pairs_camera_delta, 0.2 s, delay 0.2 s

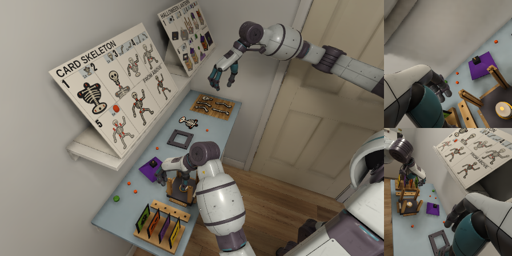R 149 -206 1004, -3 73 68, -92 25 -30, 45, tips 21 25 153, 30 90 155, 6 91 154. L -82 233 882, -11 85 52, 93 27 -24, 63, tips 21 -12 153, 33 -96 154, 9 -94 154. Base. Camera 958, 3 -73 -69

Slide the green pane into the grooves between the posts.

R: position x=+0 y=+0 z=+0 rotation rx=+0.0 ry=+0.0 rz=-0.1 grip=+1 thumb thumb_x=+0 thumb_y=+0 thumb_z=+0 middle middle_x=+0 middle_y=+0 middle_z=+0 | L: position x=-70 y=+46 z=-42 rotation rx=+0.3 ry=+0.5 rz=+0.9 grip=-33 thumb thumb_x=+0 thumb_y=-17 thumb_z=+0 index index_x=+0 index_y=+18 index_z=+0 middle middle_x=+0 middle_y=+18 middle_z=+0 | base forward=+0 left=+0 turn_left=+0.0
